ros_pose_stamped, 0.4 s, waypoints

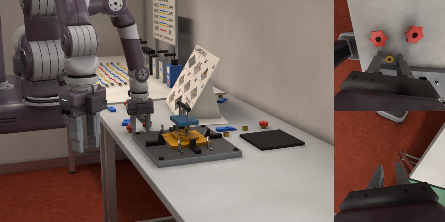R 108 -474 231, 0 -1 -100, 87 49 0, 34. L 435 252 15, 1 0 -100, 99 -11 1, 42. Base. Camera -70 -1571 592, 31 92 -26, 95 -32 -1
right_pose: {position: {x: 0.1084, y: -0.4744, z: 0.2313}, orientation: {x: 0.503, y: 0.864, z: -0.002, w: 0.002}}
right_gripper: {position: 0.0341}
left_pose: {position: {x: 0.4354, y: 0.2519, z: 0.0151}, orientation: {x: 0.746, y: 0.666, z: 0.003, w: 0.002}}
left_gripper: {position: 0.0418}
base: {forward: 0.0000, left: 0.0000, turn_left: 0.000}

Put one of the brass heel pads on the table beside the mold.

right_pose: {position: {x: 0.1082, y: -0.4743, z: 0.2314}, orientation: {x: 0.503, y: 0.864, z: -0.002, w: 0.003}}
right_gripper: {position: 0.0351}
left_pose: {position: {x: 0.4354, y: 0.2520, z: 0.0152}, orientation: {x: 0.746, y: 0.666, z: 0.004, w: 0.003}}
left_gripper: {position: 0.0018}
base: {forward: -0.0008, left: 0.0001, turn_left: 0.000}
